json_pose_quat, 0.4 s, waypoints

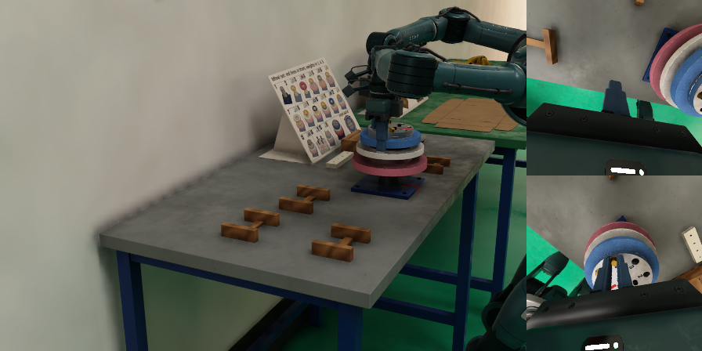R 462 46 185, 1 1 -100, 88 -47 0, 11. L 402 191 171, 0 1 -100, 0 -100 -1, 0. Base. Camera -110 1698 620, 46 -83 -31, -88 -48 -3
{"right": {"position": [0.462, 0.046, 0.185], "rotation": [0.001, -0.857, -0.516, -0.004], "gripper": 0.011}, "left": {"position": [0.402, 0.191, 0.171], "rotation": [0.004, -1.000, 0.001, -0.001], "gripper": 0.000}, "base": [0.000, 0.000, 0.000]}

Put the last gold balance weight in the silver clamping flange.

{"right": {"position": [0.462, 0.046, 0.184], "gripper": 0.026}, "left": {"position": [0.403, 0.191, 0.171]}}
